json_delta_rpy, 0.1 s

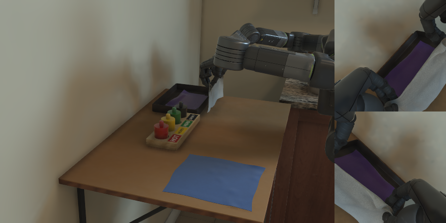R 511 -212 1020, 6 1 -100, 98 20 6, 0, tips 18 45 122, 24 58 125, 7 57 125, -10 43 56, -22 42 51. L 501 -40 1029, 6 0 -100, -98 20 -6, 0, tips 16 -40 123, 23 -54 125, 6 -53 124, -10 -43 56, -22 -41 51. Base. Camera 23 1507 1531, 37 -86 -36, -92 -40 1

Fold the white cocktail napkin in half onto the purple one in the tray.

{"right": {"position": {"x": 1.9, "y": 0.0, "z": -7.4}, "rotation": {"roll": -0.2, "pitch": -0.5, "yaw": 0.0}}, "left": {"position": {"x": 2.4, "y": 0.3, "z": -3.7}}}
